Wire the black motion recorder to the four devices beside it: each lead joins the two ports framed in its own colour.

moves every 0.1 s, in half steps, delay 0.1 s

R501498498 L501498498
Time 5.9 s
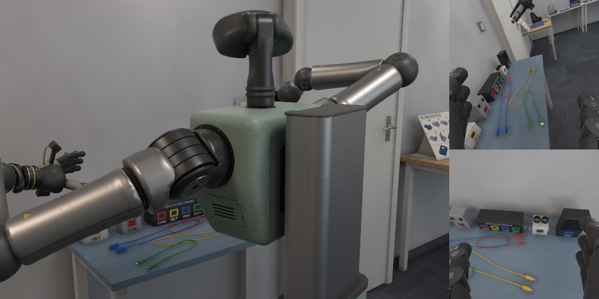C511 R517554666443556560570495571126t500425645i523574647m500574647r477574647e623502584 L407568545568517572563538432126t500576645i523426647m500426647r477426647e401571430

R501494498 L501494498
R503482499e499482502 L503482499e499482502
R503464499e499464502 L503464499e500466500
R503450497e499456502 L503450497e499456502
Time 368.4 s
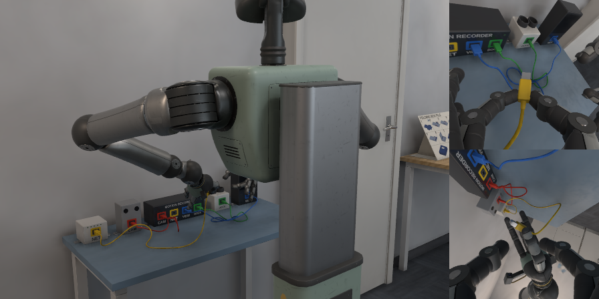C511 R502606670419551472549532419036t500472645i523602629m500526646r477598633e621561645 L477615657511556582593466511007t500513644i523423645m500488646r477416643e407541560

R508504505434564475500 L463510509492464521500
R508504503432564477500 L461514513492464523500
R510504503431566481500r500504496 L459520515492464523500
R510504505433566483500 L461528517492466521500
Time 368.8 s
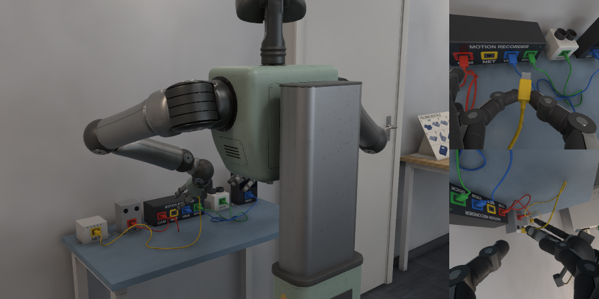C511 R504607672417554484505479402036t500472645i523602629m500526646r477598633e625563639 L467619660480560577591483538007t500513644i523423645m500488646r477416643e414548566

R510506505433566487500 L462538521493468519500
R508504505433566489500e504528468 L462546525495472518500
R508506503432566493500r500504496 L464554531497480514500
R508506503432568495500 L467558534497486510500
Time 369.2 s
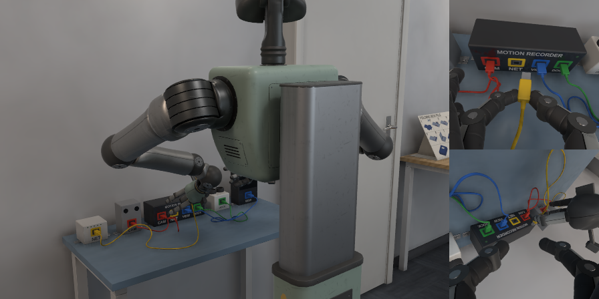C511 R506609673417556497459437434036t500472645i523602629m500526646r477598634e627568632 L459629666457559568583496555007t500513644i523423645m500488646r477416643e424557572

R510506505432568499500 L471556534498490506500
R510504505432568501500 L476550530500494504500
R508504503433568505500 L480540525
R508504503435568507500r500504496 L487528517500498500500e521512510
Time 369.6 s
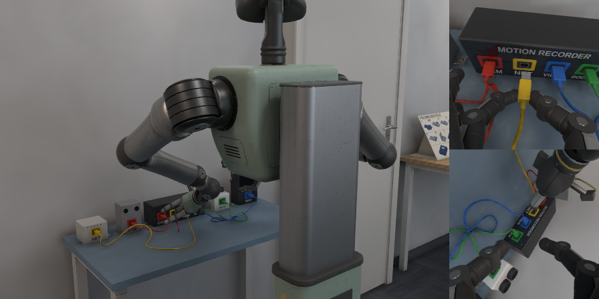C511 R508610675419557510442418499036t500472645i523602629m500526646r477597634e627575624 L453640673452558565580500560007t500513644i523423645m500488646r477416643e432558577

R508504505435568511500 L491518509
R508504505435568513500 L496508504
R508504505435568517500 L498500502
R510506505436568519500r500504497
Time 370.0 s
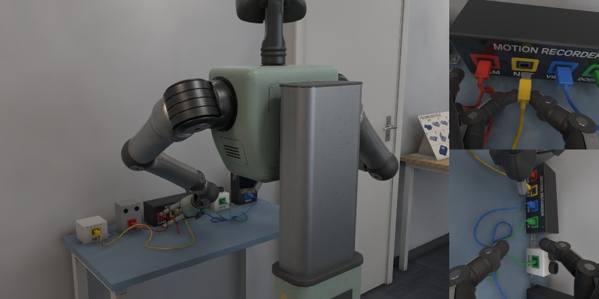C511 R510612677421558522466429562036t500472645i523602629m500526646r477597634e625582615 L452643675451559565580500560007t500513644i523423645m500488646r477416643e434560578

R510504505438568521500
R508504503446560520500
R504502500461544517500r500504496
R502500500477526510500
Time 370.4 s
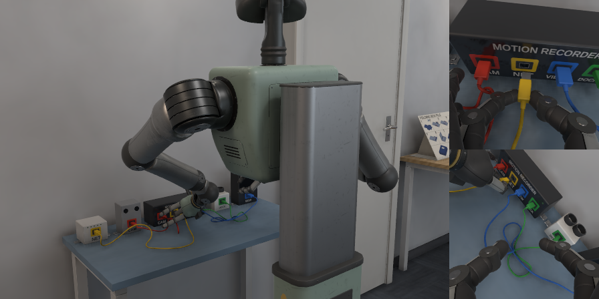C511 R512613679425557533508459591036t500472645i523602629m500526646r477600632e621588606 L452643675451559565580500560007t500513644i523423645m500488646r477415643e434560578

Rr500504497
R500498498498502502500r500502498
Rr500504496
Rr500502498
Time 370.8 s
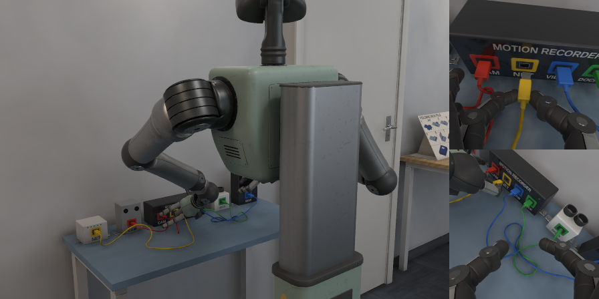C511 R513613679425557534514463592036t500472645i523602629m500526646r477601630e621589605 L452643675451559565580500560007t500513644i523423645m500488646r477415643e434560578

L498498500500498502500
L494498506498492504500
L491498507496492504500
L489498507
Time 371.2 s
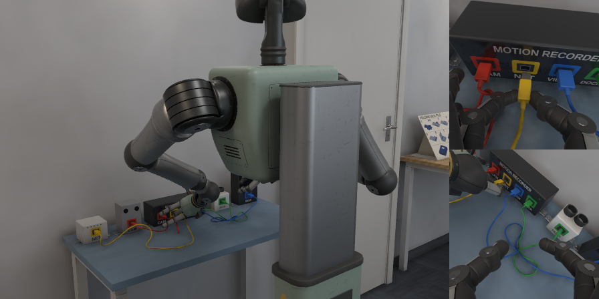C511 R513613679425557534514463592036t500472645i523602629m500526646r477603629e621589605 L451643676448559562577502563007t500513644i523423645m500488646r477415643e437561579

L489498507500498500500
L491498507
L496498504
hold
